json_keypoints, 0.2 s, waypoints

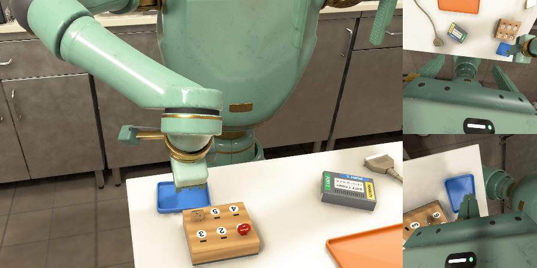R 466 -175 52, -45 -4 -89, -89 -8 45, 1. L 472 54 299, 0 0 -100, 0 -100 0, 110. Camera 981 -208 489, -82 11 -56, 12 99 1
{"right": {"points": [519.6, -169.3, 159.0, 475.1, -173.8, 47.1, 456.6, -175.4, 56.5]}, "left": {"points": [472.3, 54.4, 419.3, 472.2, -10.6, 299.3, 472.1, 119.4, 299.3]}}

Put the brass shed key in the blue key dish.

{"right": {"points": [523.0, -166.5, 158.6, 478.3, -171.1, 46.9, 460.5, -172.7, 55.9]}, "left": {"points": [472.4, 54.5, 419.2, 472.4, -10.5, 299.2, 472.2, 119.5, 299.2]}}
